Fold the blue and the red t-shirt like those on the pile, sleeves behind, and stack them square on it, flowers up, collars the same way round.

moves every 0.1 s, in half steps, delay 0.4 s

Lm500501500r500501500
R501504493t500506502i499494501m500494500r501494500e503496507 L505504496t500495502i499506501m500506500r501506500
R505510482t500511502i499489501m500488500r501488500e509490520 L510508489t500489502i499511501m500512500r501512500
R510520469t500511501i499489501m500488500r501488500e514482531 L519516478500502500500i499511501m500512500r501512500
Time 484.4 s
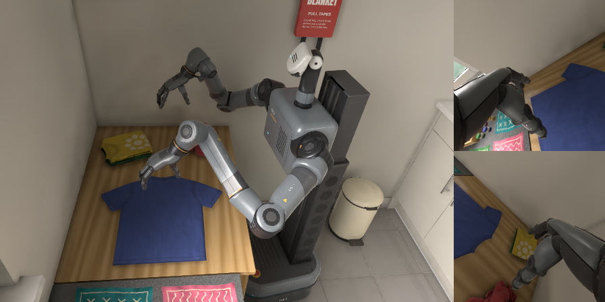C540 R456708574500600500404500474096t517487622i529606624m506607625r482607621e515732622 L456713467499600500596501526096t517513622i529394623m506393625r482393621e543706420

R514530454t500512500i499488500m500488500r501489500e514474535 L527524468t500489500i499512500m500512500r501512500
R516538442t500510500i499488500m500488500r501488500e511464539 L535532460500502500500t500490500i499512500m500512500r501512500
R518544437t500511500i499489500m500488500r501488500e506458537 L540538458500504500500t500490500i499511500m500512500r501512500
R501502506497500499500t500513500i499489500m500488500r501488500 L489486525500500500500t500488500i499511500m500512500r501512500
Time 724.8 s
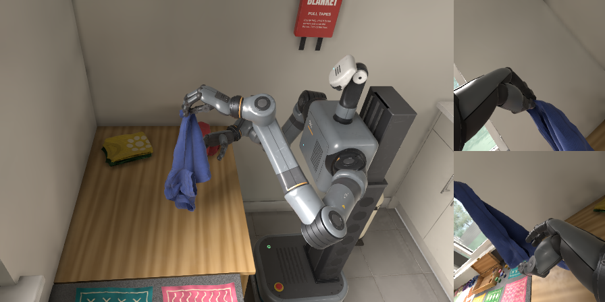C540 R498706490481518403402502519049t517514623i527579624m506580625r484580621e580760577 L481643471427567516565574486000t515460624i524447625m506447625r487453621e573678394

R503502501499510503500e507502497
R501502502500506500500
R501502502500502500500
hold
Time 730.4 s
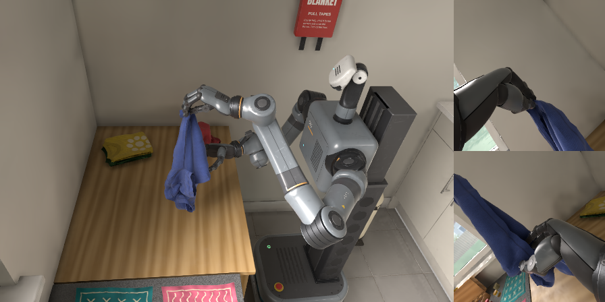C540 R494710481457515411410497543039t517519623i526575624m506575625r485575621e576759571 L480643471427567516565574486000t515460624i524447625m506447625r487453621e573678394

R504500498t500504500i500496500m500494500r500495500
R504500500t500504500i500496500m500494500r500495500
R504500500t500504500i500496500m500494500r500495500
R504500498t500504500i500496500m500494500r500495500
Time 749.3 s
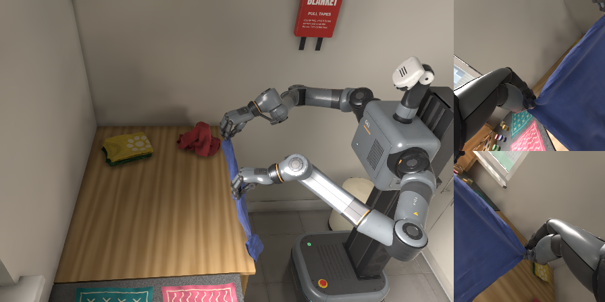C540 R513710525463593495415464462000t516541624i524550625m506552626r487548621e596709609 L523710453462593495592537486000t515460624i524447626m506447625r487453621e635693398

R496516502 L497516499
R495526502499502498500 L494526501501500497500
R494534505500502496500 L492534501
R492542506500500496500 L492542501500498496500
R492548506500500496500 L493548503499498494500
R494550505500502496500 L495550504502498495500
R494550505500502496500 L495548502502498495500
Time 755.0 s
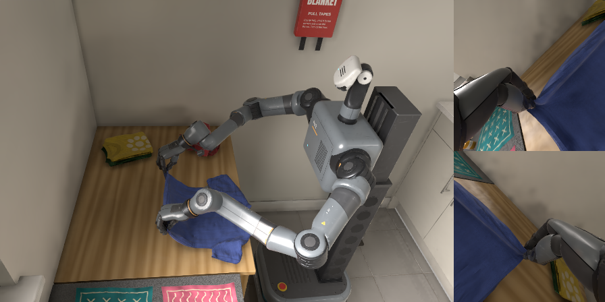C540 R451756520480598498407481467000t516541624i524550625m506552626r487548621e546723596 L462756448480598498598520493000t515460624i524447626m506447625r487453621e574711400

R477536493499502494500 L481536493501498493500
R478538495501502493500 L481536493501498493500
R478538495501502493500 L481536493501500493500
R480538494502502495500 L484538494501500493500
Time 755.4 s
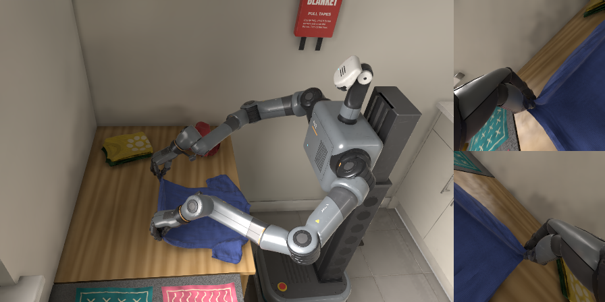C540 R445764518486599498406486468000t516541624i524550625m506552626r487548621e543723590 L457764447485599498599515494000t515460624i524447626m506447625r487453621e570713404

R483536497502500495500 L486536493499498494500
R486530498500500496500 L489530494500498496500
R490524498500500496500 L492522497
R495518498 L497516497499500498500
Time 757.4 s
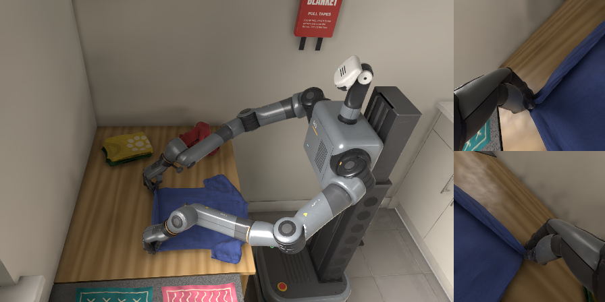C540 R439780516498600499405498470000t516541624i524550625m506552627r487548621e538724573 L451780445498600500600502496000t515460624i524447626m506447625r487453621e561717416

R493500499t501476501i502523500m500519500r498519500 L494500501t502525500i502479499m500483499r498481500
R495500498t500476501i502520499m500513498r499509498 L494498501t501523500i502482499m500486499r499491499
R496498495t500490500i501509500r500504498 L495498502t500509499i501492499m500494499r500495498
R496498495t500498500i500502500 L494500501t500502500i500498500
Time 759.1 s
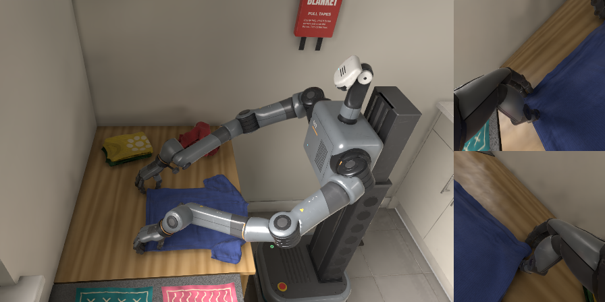C540 R435781515498600500405498470040t517518624i526575625m506575624r485575621e537722567 L447781445498600500600502496040t517481623i526425625m506425625r485425621e558716419

R495476502499500503500 L493478494
R492476501 L494478496501500502500
R492480501501500502500 L492478497501500502500
R496488502 L495486498
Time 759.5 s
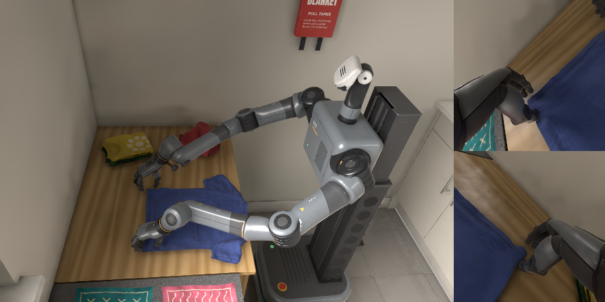C540 R433776515497600500405497470040t517518624i526575625m506575624r485575621e536720568 L445776444497600499600503496040t517481623i526425625m506425625r485425621e558714419

hold
hold
hold
R505496502500498500500e498494514 L510496508500504500500
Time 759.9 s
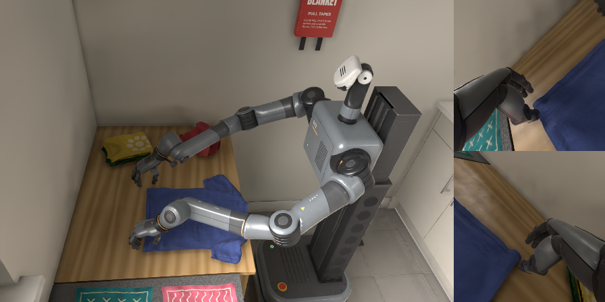C540 R432771516496600499405496470040t517518624i526575625m506575624r485575621e535718569 L444771443495600499600505496040t517481623i526425625m506425625r485425621e557712419

R510492508500496500500e501496526 L523492516500510500500
R514486516500494500500 L535488524500518500500
R518484520500492500500 L544484533500524500500
R522480525500490500500 L554482541500528500500
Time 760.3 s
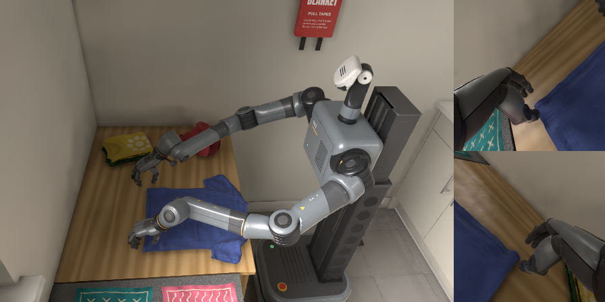C540 R432771516495600500405495470040t517518624i526575625m506575624r485575621e535718569 L444771443495600500600505495040t517481623i526425625m506425625r485425621e557712419

R525480526499490498500 L560480545499532498500
R526480528499490498500 L564480548499534498500e524480465
R526482528500490500500 L564482548499534498500
R528484527502488499500 L564484548499534498500
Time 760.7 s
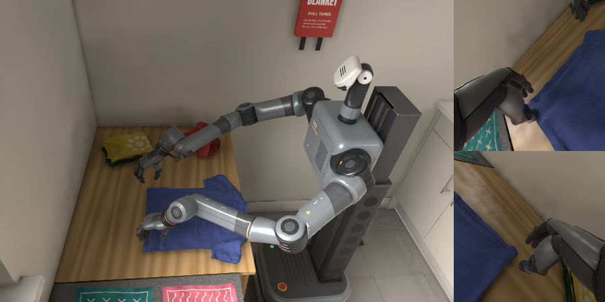C540 R435768519495600500406495465040t517518624i526575625m506575624r485575621e536718576 L452768450495600500598505481040t517481623i526425625m506425625r485425621e561711413

R526486528501488497500 L563486546501534497500
R526488528499490498500 L563488546501534497500
R526490528499490498500 L564492548501534497500
R525492526501490497500 L564494548499534498500
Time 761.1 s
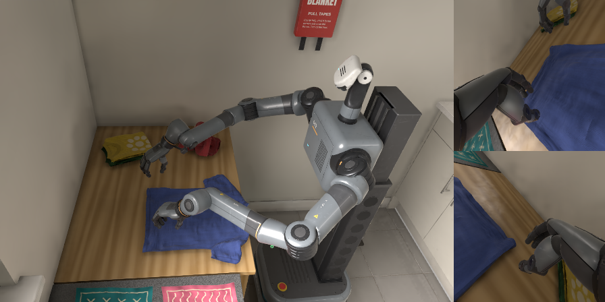C540 R441764525496600499409496458040t517518624i526575625m506575624r485575621e539718587 L465764460495600500590504457040t517481623i526425625m506425625r485425621e567708405

R526494528501490497500 L564496548499534498500
R528498527499488498500 L561498547500534496500
R526500528500488500500 L561498547500534496500
R523500527502490499500 L561498547499534498500
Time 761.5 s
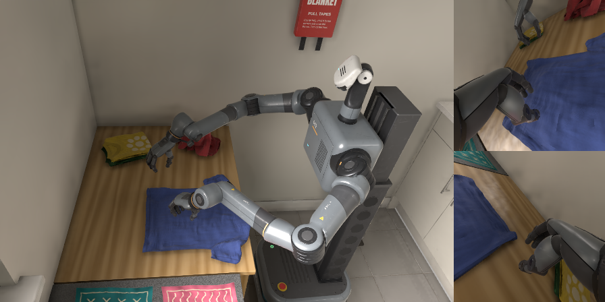C540 R446762531497600499413497451040t517518624i526575625m506575624r485575621e542717595 L479762471496600501576504435040t517481623i526425625m506425625r485425621e571706401

R525502526501490497500 L563500546499532498500e497492499
R528500527499490498500 L563502546499532498500
R528502527499490498500 L564502548499534498500
R526502528501490497500e520486528 L562502549501534497500
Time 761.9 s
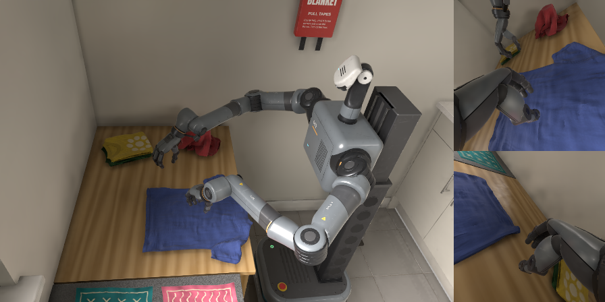C540 R452761538497600500418498443040t517518624i526575625m506575624r485575621e546717603 L493761481498600501557502418040t517481623i526425625m506425625r485425621e572705399

R526504528501488497500e519484527 L562504549501534497500
R525506526500488500500 L562506549499534498500
R525508526500490500500 L561506547500534500500
R522506525499492498500 L557506542500530500500
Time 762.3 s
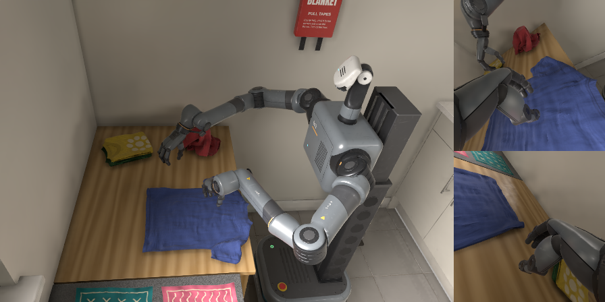C540 R458762543499600499422499437040t517518624i526575625m506575624r485575621e551716609 L506762492498600500535501406040t517481623i526425625m506425625r485425621e571705400

R521506521501492497500 L549508535499524498500
R516506515502494499500 L537508527501520497500
R509506511500496500500 L524506520501514497500
L513502509
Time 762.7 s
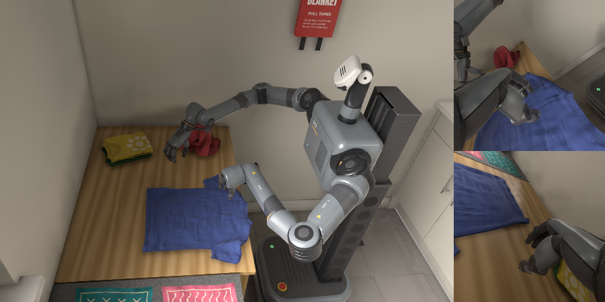C540 R463763549499600500427499431040t517518624i526575625m506575624r485575621e555714615 L520763502499600500510500401040t517481623i526425625m506425625r485425621e569706402

R503500501 L503500503500502500500
hold
R500500500
B500500501
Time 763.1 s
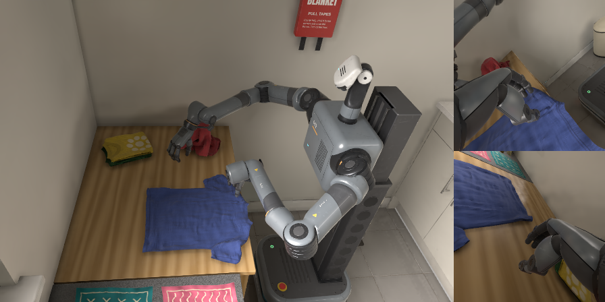C540 R466764553500600500430500428040t517518624i526575625m506575624r485575621e558713618 L527765508500600500497500400040t517481623i526425625m506425625r485425621e566708405

B500500507
B501500519
L501500497 B502500534
R500500496 B502500547
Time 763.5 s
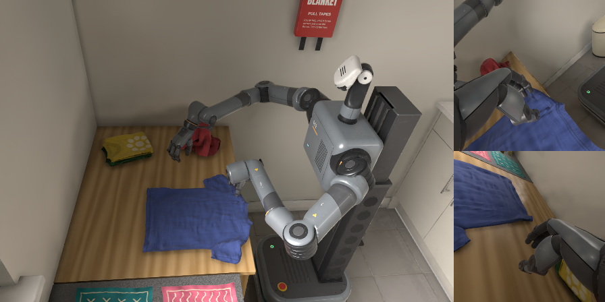C540 R466764552500600500430500428040t517518624i526575625m506575624r485575621e558713618 L527764508500600500496500400040t517481623i526425625m506425625r485425621e566708405

R499500494 L500500496 B502500557
R500498496500498500500 B503500565
B503500571
B503500574
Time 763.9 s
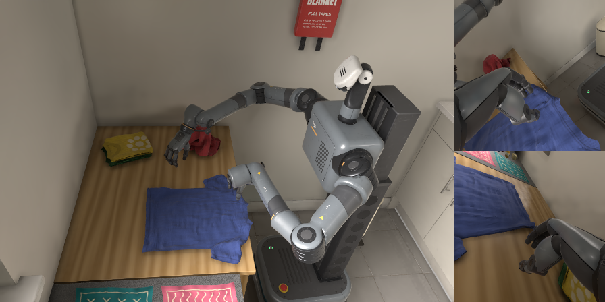C540 R463764541500600500435500424040t517518624i526575625m506575624r485575621e553713614 L527764501500600500503500400040t517481623i526425625m506425625r485425621e571708402

L502500499500498500500 B503500576
B503500573
R502500499 B503500569
B503500561
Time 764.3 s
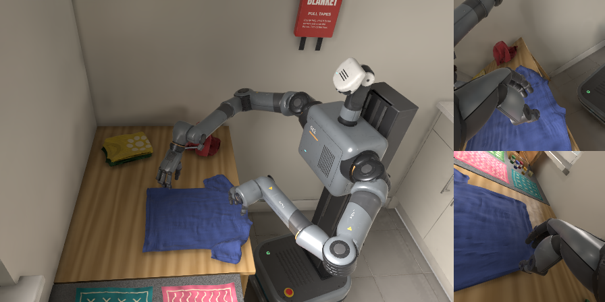C540 R460764507500600500453500412040t517518624i526575625m506575624r485575621e534713597 L530764480500600500523500403040t517481623i526425625m506425625r485425621e592708393

B502500553
R499500503 B502500542
B501500529
L498500501 B501500514
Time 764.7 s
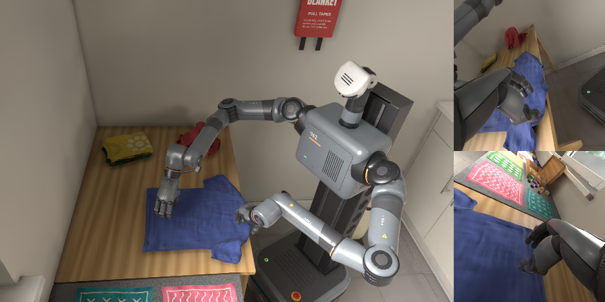C540 R464764470500600500473500404040t517518624i526575625m506575624r485575621e516713574 L539764459500600500544500410040t517481623i526425625m506425625r485425621e619708387

R498500505 L497500503500502500500 B505500502
B517500493
B532500487
B542499485
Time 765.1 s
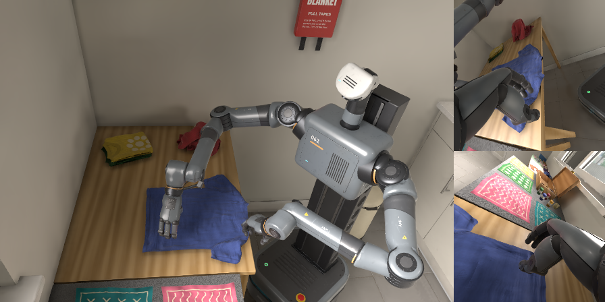C540 R470765451500600500484500401040t517518624i526575625m506575624r485575621e508713558 L545765448500600500554500416040t517481623i526425625m506425625r485425621e635708386

B542499485
B534500489
B518500496
R509490505
